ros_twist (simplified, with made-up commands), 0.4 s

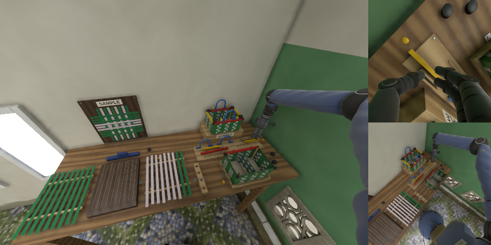R 878 -566 85, -9 11 -99, -84 52 13, 21, tips 0 -23 176, 15 21 178, -15 21 178. Base. Camera 143 -5 832, 76 3 -65, 4 -100 -1

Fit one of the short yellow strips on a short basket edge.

twist: {linear: {x: 0.005, y: -0.027, z: -0.006}, angular: {x: -0.06, y: -0.11, z: 0.72}}
gripper: {position: 0.022}
thumb: {thumb_x: 0.000, thumb_y: 0.000, thumb_z: 0.000}
index: {index_x: 0.000, index_y: 0.000, index_z: 0.000}
middle: {middle_x: 0.000, middle_y: 0.000, middle_z: 0.000}
cmd_vel: {linear: {x: 0.000, y: 0.000}, angular: {z: 0.000}}
